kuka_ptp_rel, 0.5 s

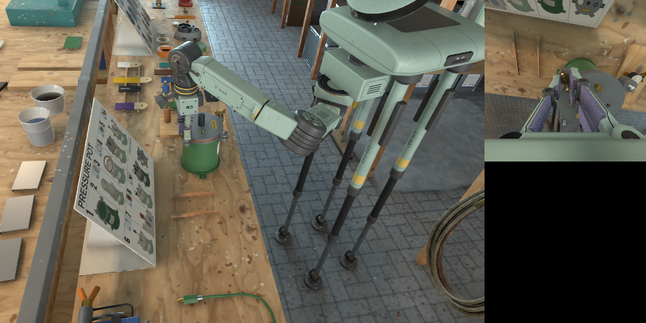R joints -41 108 73 91 71 107 -47, 725 -66 184, 0 1 -100, -14 -99 -1, 14. Torso joints 597. Base. Camera 1034 755 879, -40 -62 -67, -88 46 10

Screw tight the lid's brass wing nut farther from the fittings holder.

PTP_REL {A1 -0.04, A2 0.34, A3 0.29, A4 -0.07, A5 -0.22, A6 -0.25, A7 10.57}
GRIP(0.3)
